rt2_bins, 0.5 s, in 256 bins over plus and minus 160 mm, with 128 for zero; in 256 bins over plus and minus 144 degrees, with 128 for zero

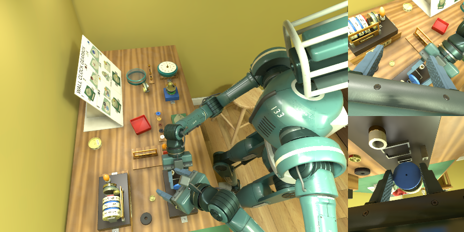R 423 200 69, -14 66 -74, -98 -22 -1, 49. L 459 256 227, 66 -48 -57, -59 -81 0, 80. Base. Camera 450 525 912, 1 -62 -79, -100 -4 2

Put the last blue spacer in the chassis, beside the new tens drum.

0 126 134 128 128 128 128 153 128 128 128 128 128 128 70 128 128 128
